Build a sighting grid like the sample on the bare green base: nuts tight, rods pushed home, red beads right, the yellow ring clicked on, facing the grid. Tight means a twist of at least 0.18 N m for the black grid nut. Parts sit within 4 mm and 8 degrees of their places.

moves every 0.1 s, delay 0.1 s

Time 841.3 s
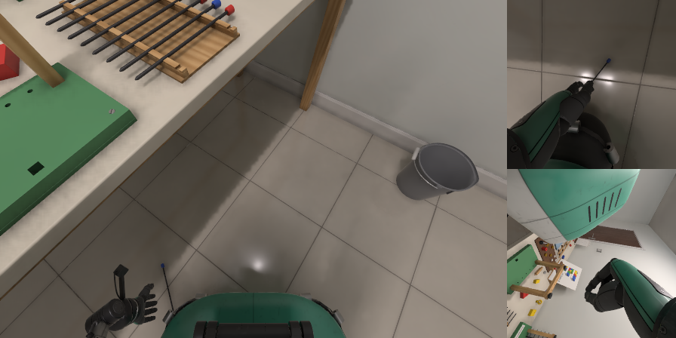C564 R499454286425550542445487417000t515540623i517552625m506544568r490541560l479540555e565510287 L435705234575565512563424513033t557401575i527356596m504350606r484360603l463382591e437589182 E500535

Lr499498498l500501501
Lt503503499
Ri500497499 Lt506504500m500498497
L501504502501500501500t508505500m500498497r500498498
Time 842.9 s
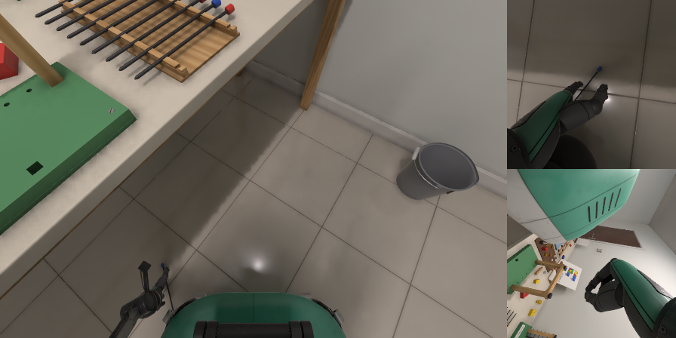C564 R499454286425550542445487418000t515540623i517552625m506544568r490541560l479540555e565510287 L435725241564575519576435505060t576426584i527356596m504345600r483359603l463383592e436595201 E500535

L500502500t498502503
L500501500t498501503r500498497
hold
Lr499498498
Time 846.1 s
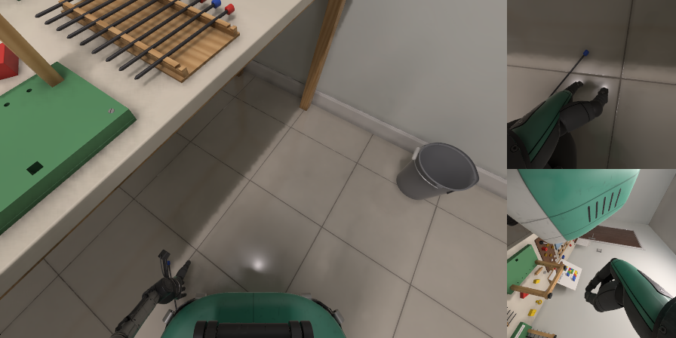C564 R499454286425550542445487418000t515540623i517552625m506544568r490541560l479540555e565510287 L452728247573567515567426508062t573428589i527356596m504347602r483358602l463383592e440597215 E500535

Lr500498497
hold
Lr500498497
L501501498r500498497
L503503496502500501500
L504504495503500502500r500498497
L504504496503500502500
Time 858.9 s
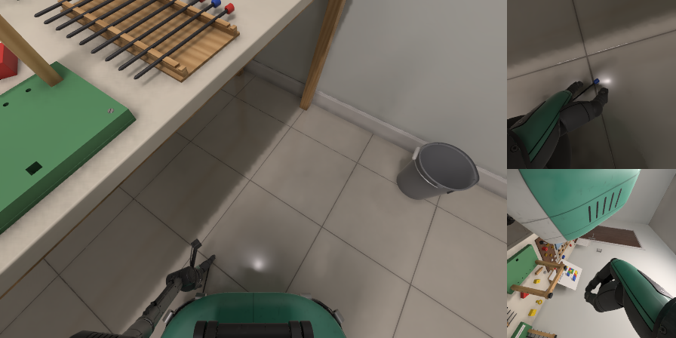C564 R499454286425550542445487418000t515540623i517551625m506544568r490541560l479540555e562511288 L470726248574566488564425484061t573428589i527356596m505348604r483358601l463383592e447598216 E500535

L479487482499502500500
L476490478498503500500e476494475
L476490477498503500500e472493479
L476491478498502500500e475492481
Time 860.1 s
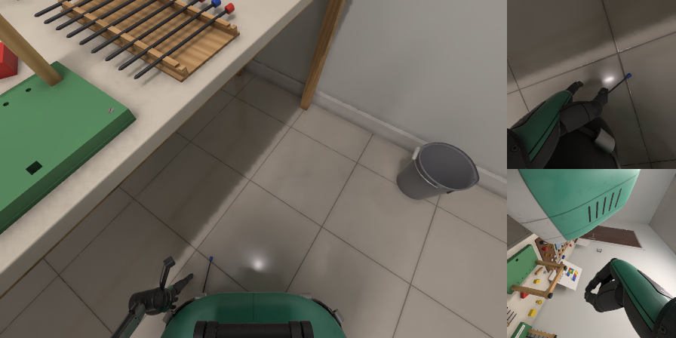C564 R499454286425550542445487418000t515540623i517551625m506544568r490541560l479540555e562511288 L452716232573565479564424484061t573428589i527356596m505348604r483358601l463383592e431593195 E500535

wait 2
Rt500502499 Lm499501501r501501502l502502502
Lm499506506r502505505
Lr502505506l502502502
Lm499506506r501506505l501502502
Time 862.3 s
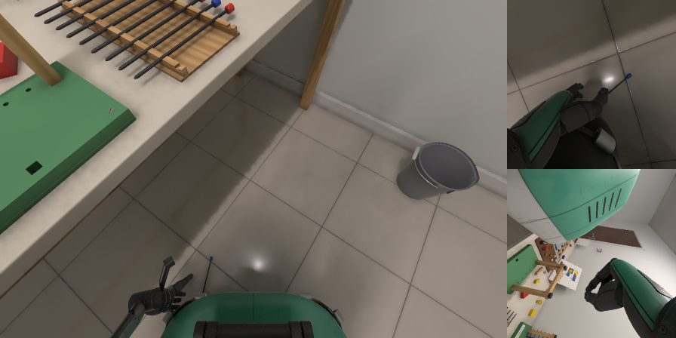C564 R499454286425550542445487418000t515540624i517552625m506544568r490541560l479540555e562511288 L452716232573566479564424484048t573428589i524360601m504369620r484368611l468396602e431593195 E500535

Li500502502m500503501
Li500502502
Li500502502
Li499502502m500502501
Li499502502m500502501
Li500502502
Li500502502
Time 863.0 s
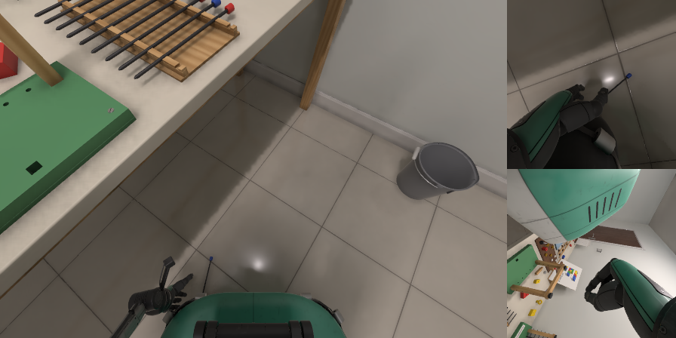C564 R499454286425550542445487418000t515540624i517552625m506544568r490541560l479540555e562511288 L452716232573566479564424484044t573428589i524364605m504374622r484368611l468396602e431593195 E500535

Li500502502m500501500
Li500502502
Li500502502m500501500
Li500502502m500501500
Li500502502
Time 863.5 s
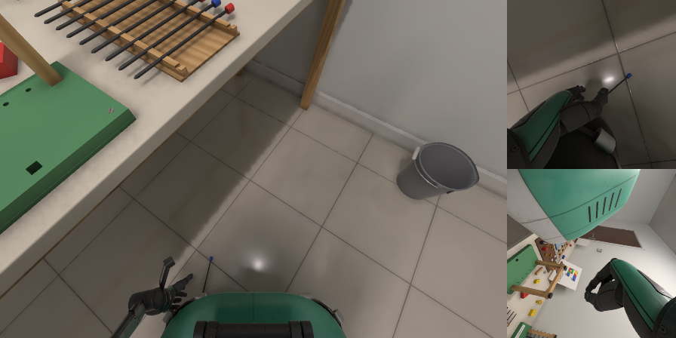C564 R499454286425550542445487418000t515540624i517552625m506544568r490541560l479540555e562511288 L452716232573566479564424484042t573428589i524367608m504376622r484368611l468396602e431593195 E500535

Li500502502
Li500502502
Li500503503
Li499505504
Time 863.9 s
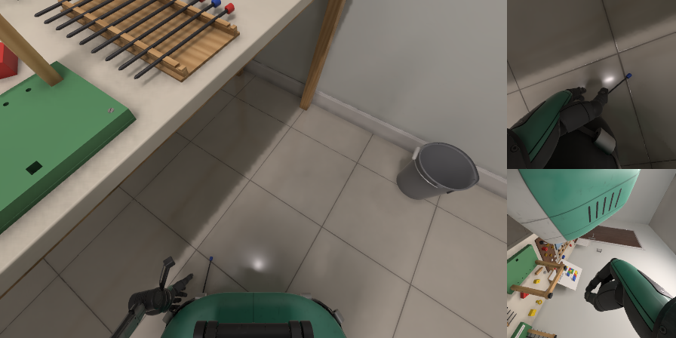C564 R499454286425550542445487418000t515540624i517552625m506544568r490541560l479540555e562511288 L452716232573566479564424484040t573428589i524369610m504376622r484368611l468396602e431593195 E500535

Rt501502499 Li499505504
Li499504503
Li500506504
Li500506504
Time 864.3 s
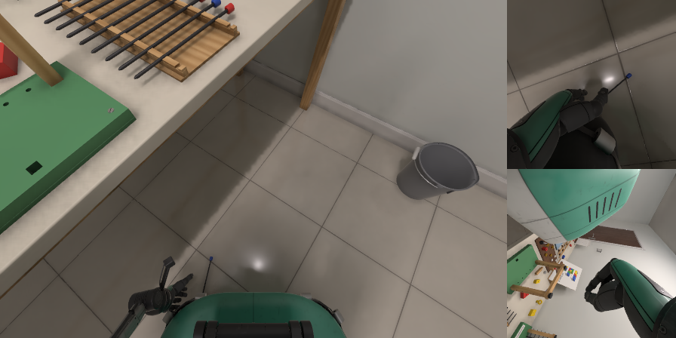C564 R499454286425550542445487418000t515540624i517552625m506544568r490541560l479540555e562511288 L452716232573566479564424484037t573428589i523375615m504376622r484368611l468396602e431593195 E500535

Li500506504
hold
hold
hold
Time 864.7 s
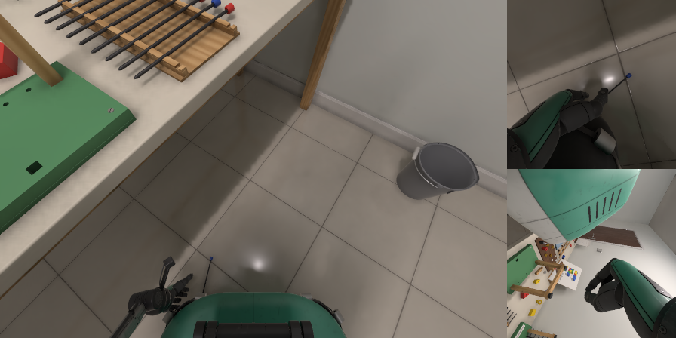C564 R499454286425550542445487418000t515540623i517552625m506544568r490541560l479540555e562511288 L452716232573566479564424484034t573428589i523383619m504376622r484368611l468396602e431593195 E500535

Li500498499
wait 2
Li499500500
Li500501500
hold
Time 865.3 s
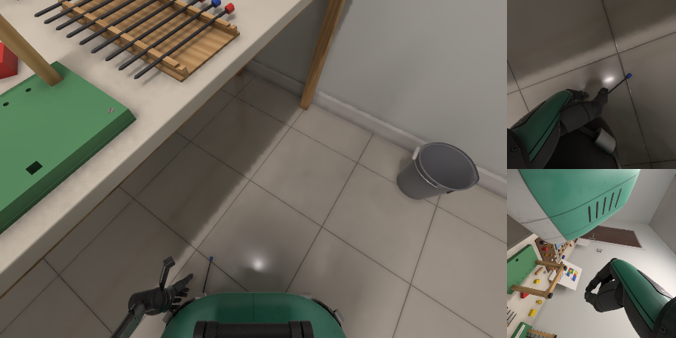C564 R499454286425550542445487418000t515540623i517552625m506544568r490541560l479540555e562511288 L452716232573566479564424484034t573428589i522382619m504376622r484367610l468396602e431593195 E500535

hold
Li500503502l498498499
hold
Ll498498499
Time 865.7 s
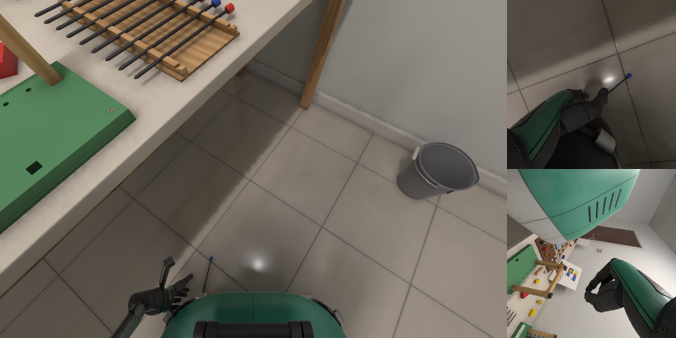C564 R499454286425550542445487418000t515540623i517552625m506544568r490541560l479540555e562511288 L452716232573565479564424484033t573428589i522384620m504376622r484367610l467395602e431593195 E500535

Ll498498499
Ll499498499
hold
Ll500498499
Ll500498498
hold
Lr500497498
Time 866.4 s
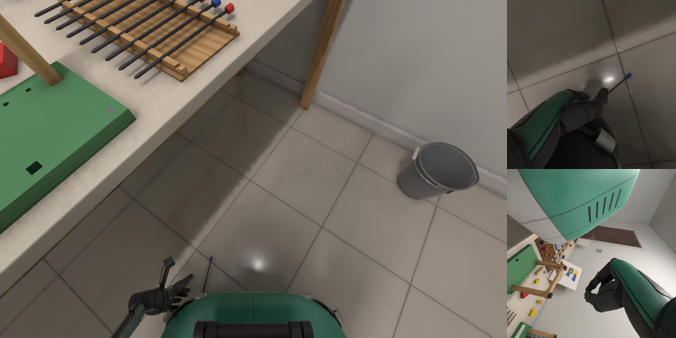C564 R499454286425550542445487418000t515540623i517552625m506544568r490541560l479540555e562511288 L452716232573565479564424484032t573428589i522387621m504376622r484367610l465392600e431593195 E500535

hold
Ll499498499
Lr500498498l500498499
Lr499498498l498498499
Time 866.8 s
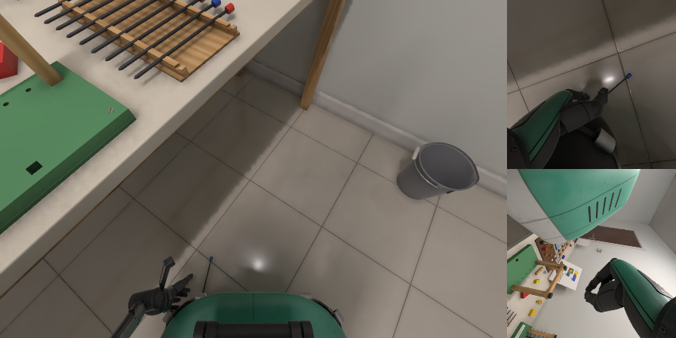C564 R499454286425550542445487418000t515540623i517552625m506544568r490541560l479540555e562511288 L452716232573565479564424484032t573428589i522387621m504376622r484365608l466393601e431593195 E500535

Lr499498498l497498499
Rt501503499 Lr499498498
Lr500498498l499498499
Lr500498498
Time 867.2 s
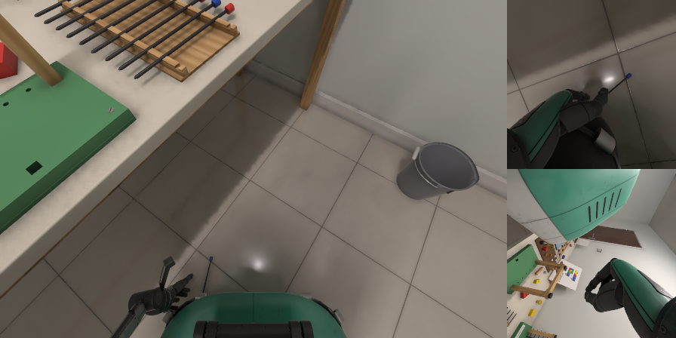C564 R499454286425550542445487418000t515540623i517552625m506544568r490541560l479540555e562511288 L452716232573565479564424484032t573428589i522387621m504376622r483362606l463392599e431593195 E500535

Lr500498498
Lr500498498l499498498
Lr500498498
Lr500498497l499498498
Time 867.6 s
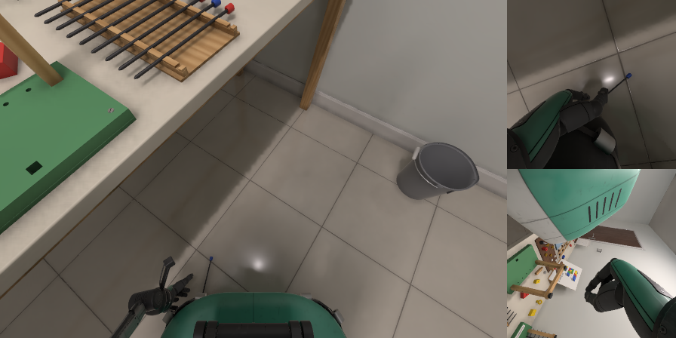C564 R499454286425550542445487418000t515540623i517552625m506544568r490541560l479540555e562511288 L452716232573565479564424484032t573428589i522387621m504376622r483360603l463389598e431593195 E500535

Lr500498497l500497498
Ll500497497
Lr500497496
Ll499498498
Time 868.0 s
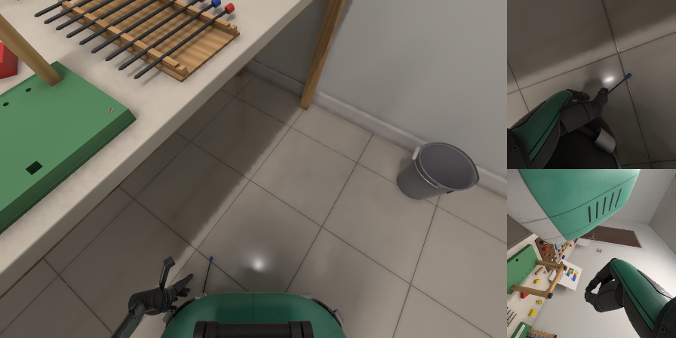C564 R499454286425550542445487418000t515540623i517552625m506544568r490541560l479540555e562511288 L452716232573565479564424484032t573428589i522387621m504376622r483358600l462386595e431593195 E500535

Ll499498498
Lr500499500l499498498
Lr500500501l500498498
Lr499500500l500498498
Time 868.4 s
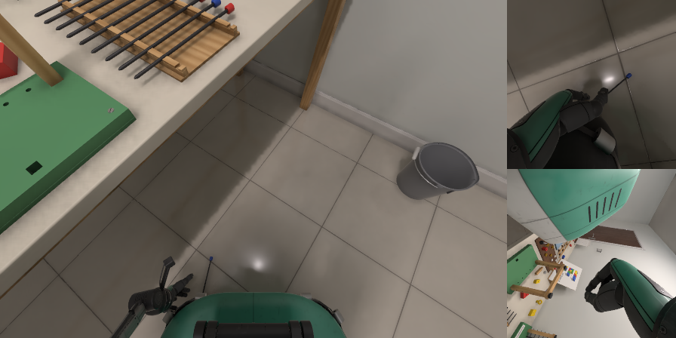C564 R499454286425550542445487418000t515540623i517552625m506544568r490541560l479540555e562511288 L452716232573565479564424484032t573428589i522387621m504376622r483355597l462387596e431593195 E500535

Lr500500499l500498498
Lr500500499
hold
Ll499498498
Lr500500501
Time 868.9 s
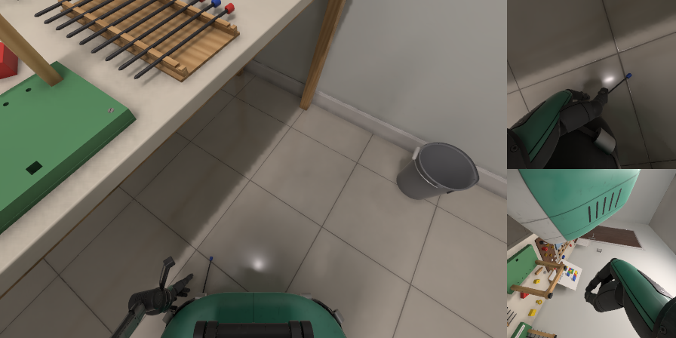C564 R499454286425550542445487418000t515540623i517552625m506544568r490541560l479540555e562511288 L452716232573565479564424484032t573428589i522387621m504376622r482356597l463388597e431593195 E500535

Ll499498498
Ll500498498
Lr500500499
Lr500500499l500498498
hold
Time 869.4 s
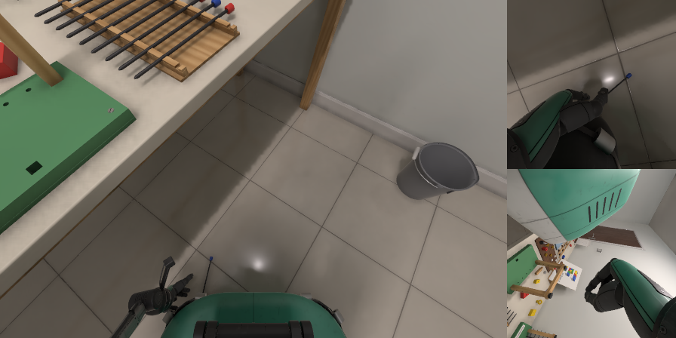C564 R499454286425550542445487418000t515540623i517552625m506544568r490541560l479540555e562511288 L452716232573565479564424484032t573428589i522387621m504376622r482356598l463389597e431593195 E500535

Ll499498498
Lr500500501l499498498
hold
Ll500498498
Lr500500499
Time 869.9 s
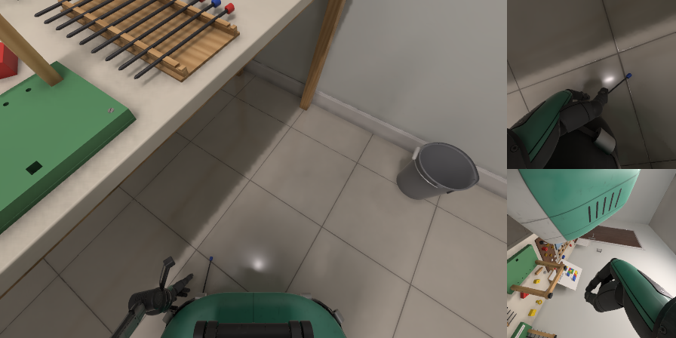C564 R499454286425550542445487418000t515540623i517552625m506544568r490541560l479540555e562511288 L452716232573565479564424484032t573428589i522387621m504376622r482355597l463390598e431593195 E500535

Lm500495498r500500499l500498498
hold
Ll499498499
Lr500500501
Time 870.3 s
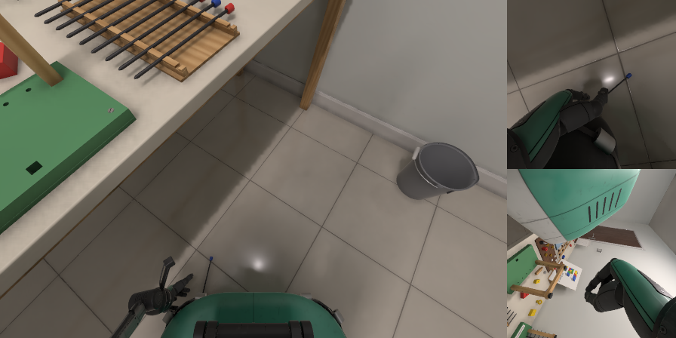C564 R499454286425550542445487418000t515540623i517552625m506544568r490541560l479540555e562511288 L452716232573565479564424484033t573428589i522387621m504373621r482355597l463391599e431593195 E500535

Rt501502499
Ll500498498
hold
Ri501498499 Ll500498498
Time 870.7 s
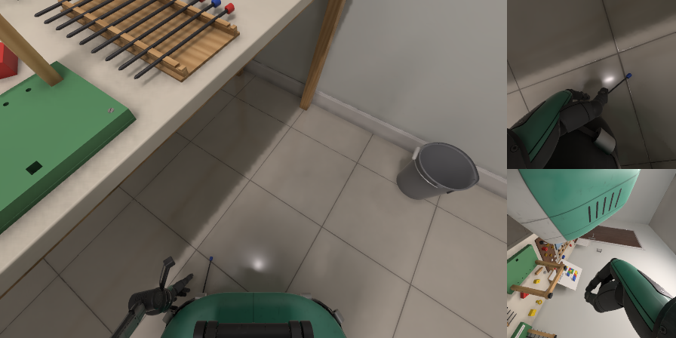C564 R499454286425550542445487418000t515540623i517552625m506544568r490541560l479540555e562511288 L452716232573565479564424484034t573428589i522387621m504372620r482355598l462389597e431593195 E500535

Lr500500499l499497498
Ll499497497
hold
Ri500497500 Ll500498498
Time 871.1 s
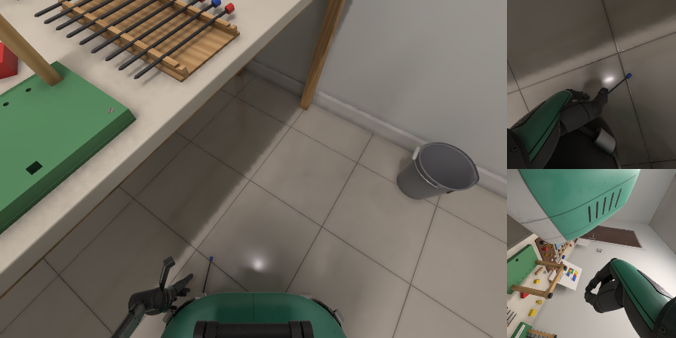C564 R499454286425550542445487418000t515540623i517552625m506544568r490541560l479540555e562511288 L452716232573565479564424484034t573428589i522387621m504372620r482356598l462385594e431593195 E500535

Lr500500501l500498498
Ri500497499 Ll500498498
Lr500500501l499498498 B503498502
Ll499498498 B507493507
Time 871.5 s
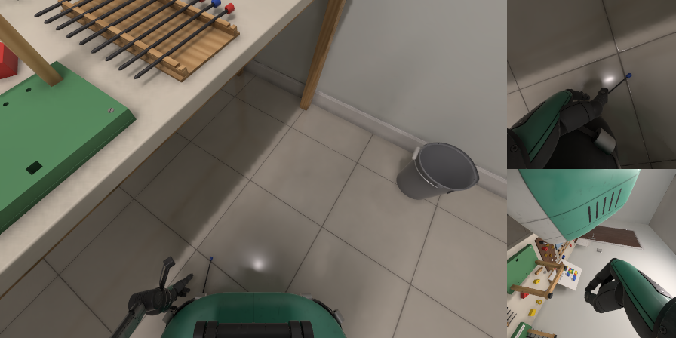C564 R499454286425550542445487418000t515540623i517551626m506544568r490541560l479540555e562511288 L452716232573565479564424484034t573428589i522387621m504372620r482355598l462387595e431593195 E500535

Rt500504499i500499499 Lr500499499l499498498 B513488513
Lr500498497l500498498 B518484519
B524480524
Lr500498497l500498498 B528476529
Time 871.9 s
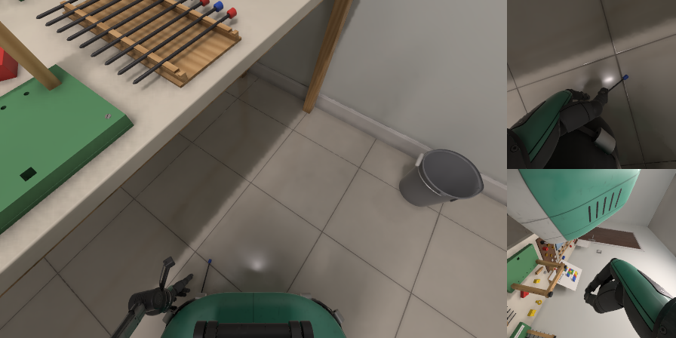C564 R499454286425550542445487418000t514538624i517549625m506544568r490541560l479540555e562511288 L452716232573566479564424484034t573428589i522387621m504372620r482354597l462387596e431593195 E500535

Lr500498497 B533473533
Lr500498497 B536470536
Ri501500500 Ll499498498 B539467539
B541465542
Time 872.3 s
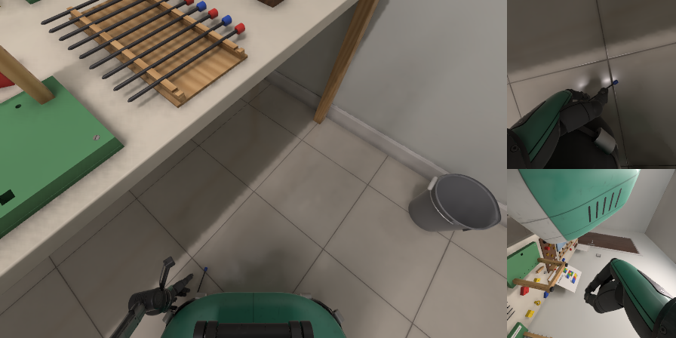C564 R499454286425550542445487418000t514538624i517549625m506544568r490541560l479540555e562511288 L452716232573565479564424484034t573428589i522387621m504372620r483356598l462388596e431593195 E500535

Lr499498497 B543464544
R500500500t501504499 Ll500498498 B544464545
Lr500498497 B545464544
Ri500501500 Lr500498497 B544464544
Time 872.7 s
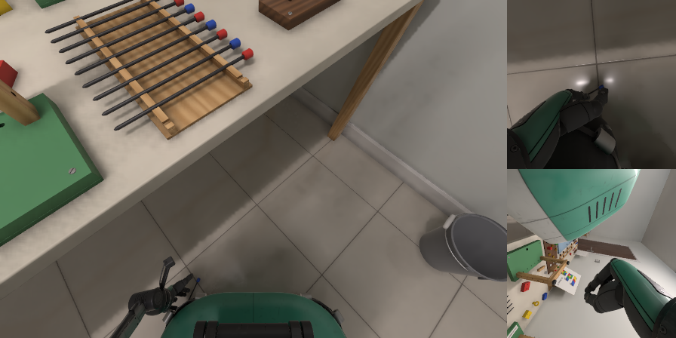C564 R499454286425550542445487418000t514538624i518549625m506544568r490541560l479540555e562511288 L452716232573566479564424484034t573428589i522387621m504372620r482357600l462388597e431593195 E500535

Ll500498498 B542465542
Lr500498497 B540467541
Lr500498497l499498498 B537469537
Ll499498498 B534472534
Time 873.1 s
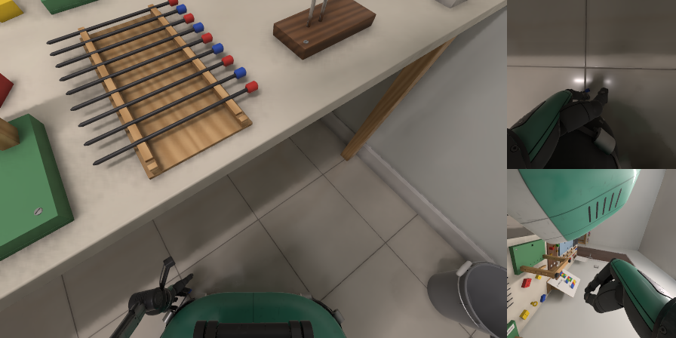C564 R499454286424550542445487418000t515538624i518549625m506544568r490541560l479540555e562511288 L452716232573566479564425484034t573428589i522387621m504372620r483358601l463389598e431593195 E500535

Lr500498497 B529475530
Rt500503499 Ll500498498 B525479526
Lr500498497 B520483521
Lr499498497l500498498 B515487515
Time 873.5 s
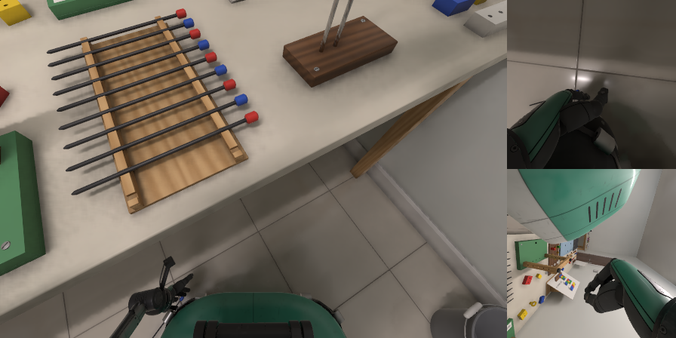C564 R499454286425550542445486418000t515538624i518549625m506544568r490541560l479540555e562511288 L452716232573566479564424484034t573428589i522387621m504372620r483359602l463390598e431592194 E500535

B509491509
Lr499498497l499498499 B504496504
hold
Lr500498497
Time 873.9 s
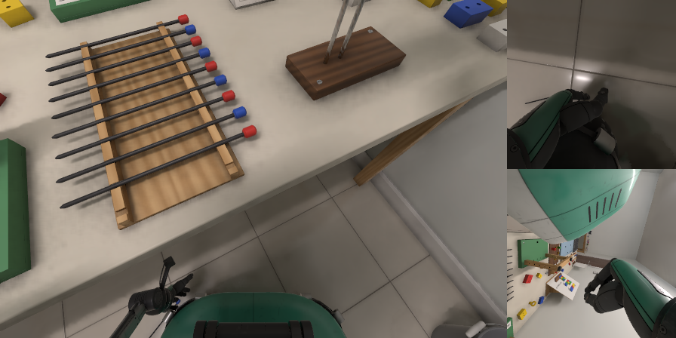C564 R499454286424550542445486417000t515538624i518549625m506544568r490541560l479540555e562511288 L452716232573566479564425484034t573428589i522387621m504372620r483360603l463391599e431592194 E500535

Ll500498498
Lr500498497
Ll500498498
Lr500498498l499497498
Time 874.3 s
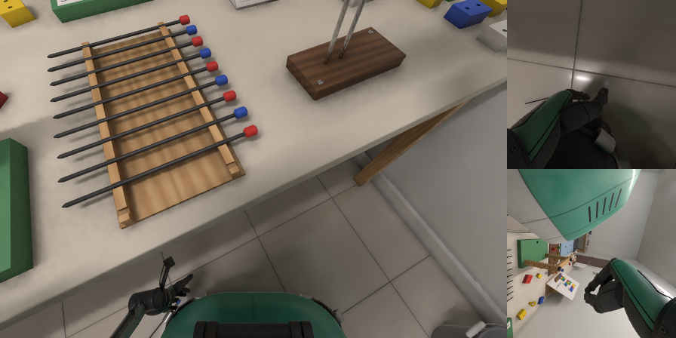C564 R499454286425550542445487417000t515538624i518549625m506544568r490541560l479540555e562511288 L452716232573565479564424484034t573428589i522387621m504372620r483360604l463388596e431593195 E500535

Ri500502500 Ll499497497
hold
Lr500498498l500498498
Lr500498498l500498498
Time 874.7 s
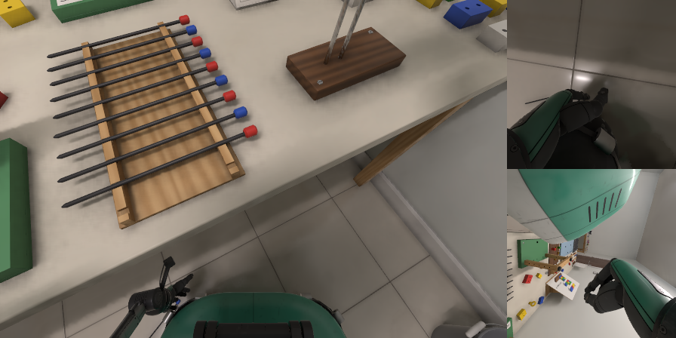C564 R499454286425550542445487418000t515538624i518549625m506544568r490541560l479540555e562511288 L452716232573565479564424484034t573428589i522387621m504372620r483359602l462387595e431593195 E500535

L500500501500497500500r500498498l500498498
L499501504500492500500r500498498l499498498
Rt500503498 L499502506501487500500r500498498l499498498
L499502508501484500500r500498497l499498498
L499502509501481500500l500498498e501500500
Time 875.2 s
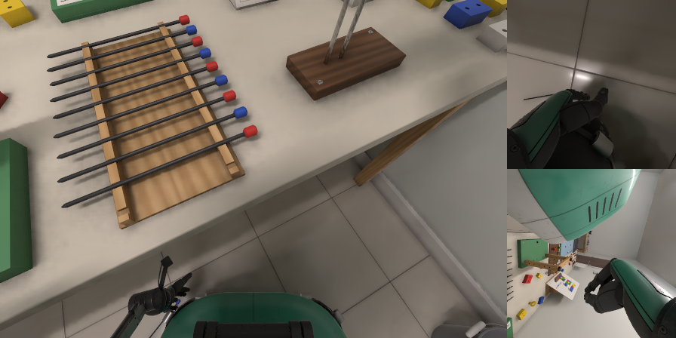C564 R499454286425550542445487418000t515538624i518549625m506544568r490541560l479540555e562511288 L452717233574566487565424490034t573428589i522387621m504372620r483357600l462386595e432593195 E500535

Rt500503499i500502500 L498503509501480500500r500498497e500500501
Ri500502500 L496503509501480500500r500498497l500498498e500500501
Ri500502500 L496503509501480500500r500498497e500500501
Ri500502500 L496502509501480500500e502500501
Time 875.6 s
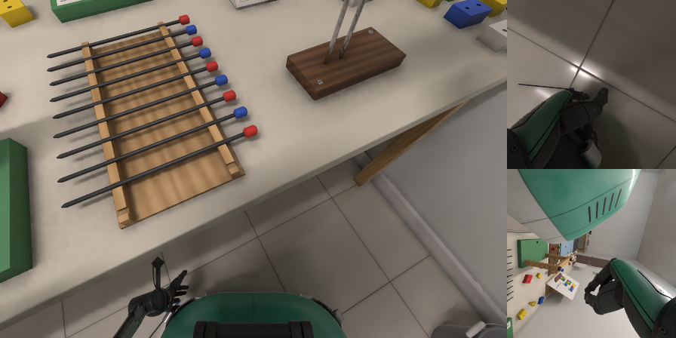C564 R499454286425550542445487418000t515538623i518549625m506544568r490541560l479540555e562511288 L451718238575566508565425507034t573428589i522387621m504372620r483358601l463386595e433593195 E500535

L496503507501480500500e502500501
L495503507502479499500r499498497e502500501
L494503506502479499500l498498498e504501500
L494503506501479499500
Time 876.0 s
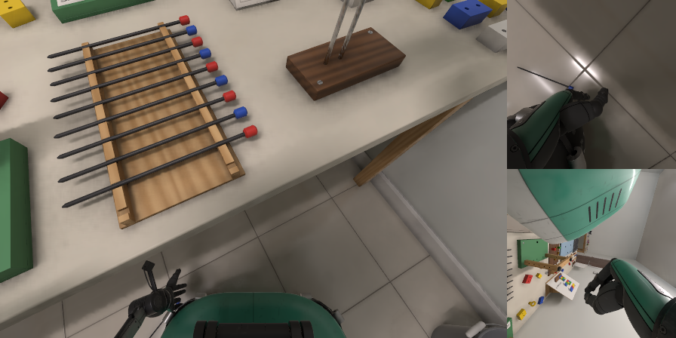C564 R499454286425550542445487417000t515538623i518549625m506544568r490541560l479540555e562511288 L448719242570565530561424523034t573428589i522387621m504372620r483359602l464385595e433593196 E500535

L494503505501479500500r500498497
L493503505501479500500l498498498
L492503503501479499500
L491503503501478499500r500498497
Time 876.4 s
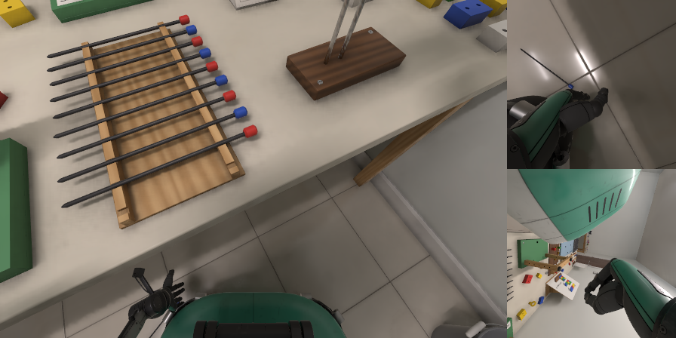C564 R499454286425550542445487418000t515538623i518549625m506544568r490541560l479540555e562511288 L444720246558565549552424538034t573428589i522387621m504372620r483360603l464383593e437594196 E500535

L491503502501478500500l497499498
L491503502502479500500l497499498
Ri500501500 L490503500502479500500r500498498
L489503499501478500500l498498498
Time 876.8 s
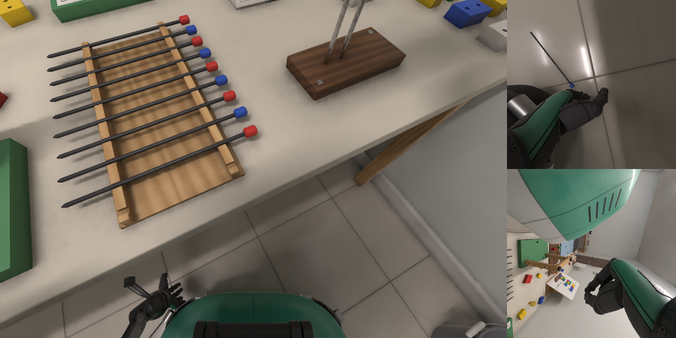C564 R499454286425550542445487418000t515538623i518549625m506544568r490541560l479540555e562511288 L439721248543564564539423550034t573428589i522387621m504372620r483360604l463383592e440595196 E500535

L488503498501479500500l499498498
L488502498501479500500r500498498
L488502497501479500500r500498498l499498498
L488502497501479500500r500498498
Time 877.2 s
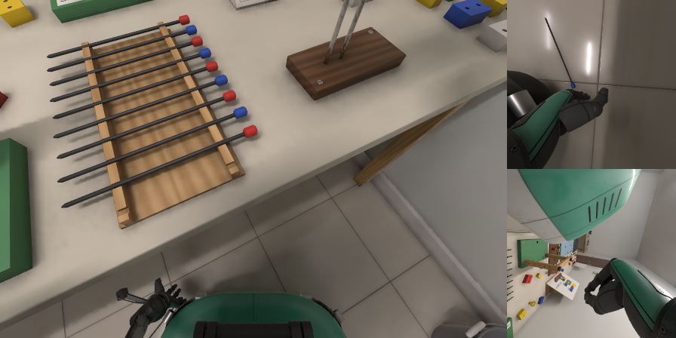C564 R499454286425550542445487418000t514538623i518549625m506544568r490541560l479540555e562511288 L433722248522563574523422559034t573428589i522387621m504372620r483359602l462381591e444595197 E500535

L500500500500500500500r500498498l499498498
Lr500498498
Ri500502500 Lr500498497l499498498
hold
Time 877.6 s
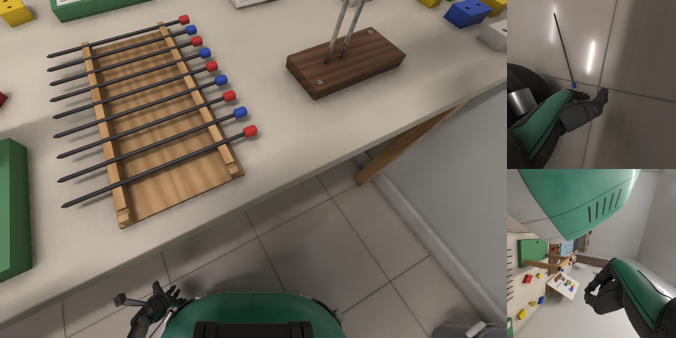C564 R499454286425550542445487418000t514538623i518549625m506544568r490541560l479540555e562511288 L431722248516563576518422560034t573428589i522387621m504372620r483356599l461380589e446595198 E500535

Lr499498497
Lr499498497l499498498
L499500499500499500500r499498497
L498500498500496500500
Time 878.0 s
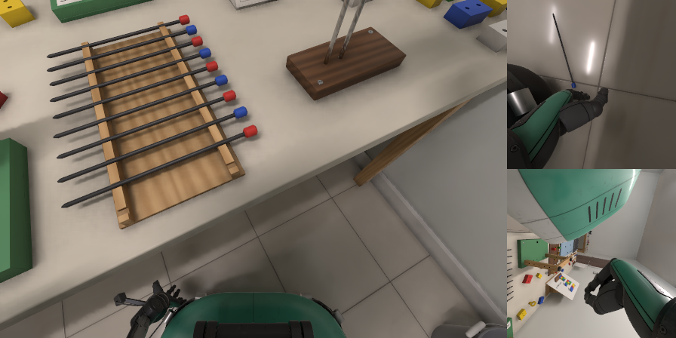C564 R499454286425550542445487417000t514538623i519549625m506544568r490541560l479540555e562511288 L431722248517563576519422560034t573428589i522387621m504372620r482357601l461378587e446595198 E500535

L497501497500495499500r500498497l500498498
L497502497500494499500r500498497
L497502497500494499500l499499498
L497501497501494499500r500498497l499499498
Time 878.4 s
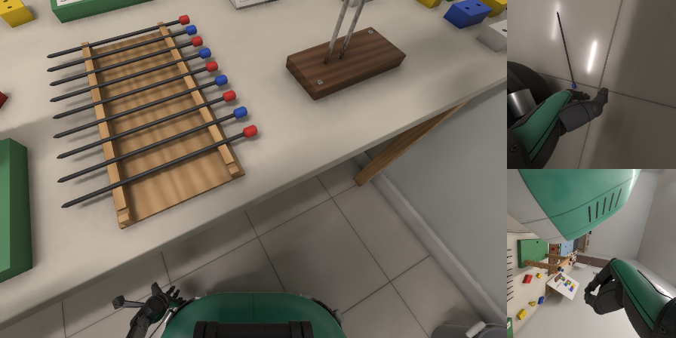C564 R499454286425550542445487418000t514538623i519549625m506544568r490541560l479540555e562511288 L430723247512562577514422561034t573428589i522387621m504372620r483359602l461377585e446596199 E500535

L497501498501494499500r500498497
L496501498500494500500l499498498
L496502498500494500500r500498497
L496502498501494500500
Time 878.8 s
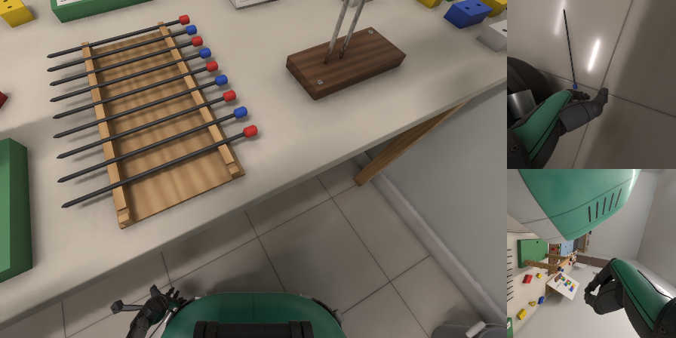C564 R499454286425550542445487418000t514538623i518549625m506544568r490541560l479540555e562511288 L428724246506562578508422562034t573428589i522387621m504372620r483360603l460377586e446596199 E500535

L497502497501495499500r500498497l499499498
L497501497500495499500l499499498
L497501497500496500500r500498498l500499499
L499500497l500501500
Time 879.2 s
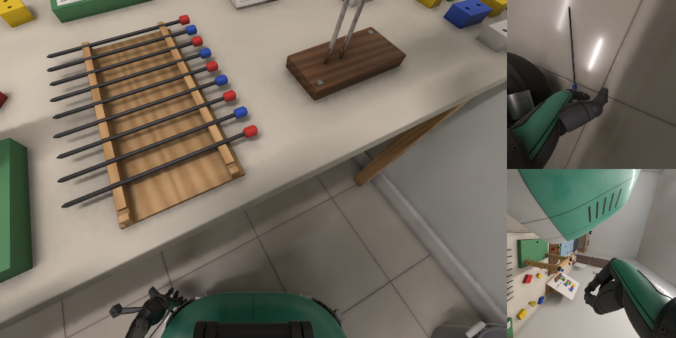C564 R499454286425550542445487418000t514538623i518549625m506544568r490541560l479540555e562511288 L426724246500561579502421561034t573428589i522387621m504372620r483361604l460377585e445596201 E500535

Ll500501501
Lr500498498l499500500
Lr500498498l499499499
Lr500498498
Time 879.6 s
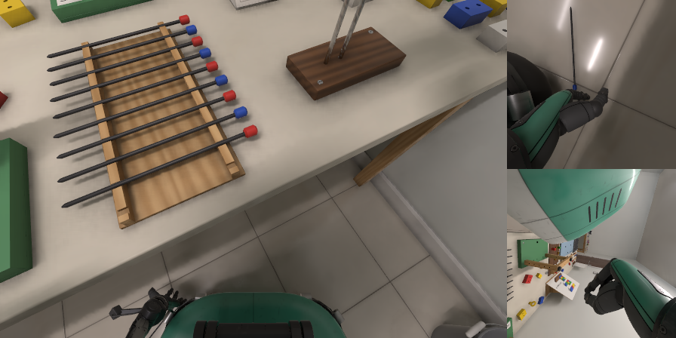C564 R499454286425550542445487418000t514538623i519549625m506544568r490541560l479540555e562511288 L426724245499561579502421561034t573428589i522387621m504372620r483358602l460377585e445596201 E500535

Lr500498498l500499499
Lr500498497l500499499
Le493499498
Lr499498497l499499498
Lr499498497l499499498e489499498
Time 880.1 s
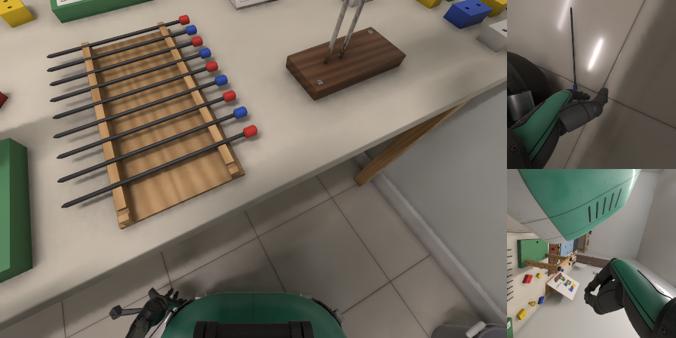C564 R499454286425550542445487418000t514538623i518549625m506544568r490541560l479540555e562511288 L426724245500561579502421561034t573428589i522387621m504372620r483358601l461377585e444596201 E500535

L500500499r499498497l499500499
L500501496498500500500l499500500
L499502494497500501500r500498497e502500499
L499502493497500501500r500498497e503500499
